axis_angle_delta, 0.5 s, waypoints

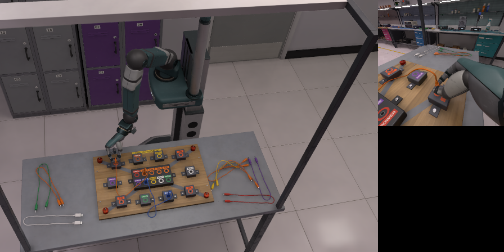R 392 404 68, -5 66 -75, 99 11 2, 0, tips 16 36 124, 17 58 125, 7 45 63. Base. Camera 459 1627 1846, -22 -60 -77, -97 22 10

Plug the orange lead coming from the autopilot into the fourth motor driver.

position: 0.0 -0.2 -0.4; rotation: -0.71 -0.19 -0.68 0.3; gripper: 0.0; thumb: 0.0 1.4 -0.5; index: 0.1 -1.4 -0.6; middle: 0.0 0.0 0.1
base: 0.0 0.0 0.0
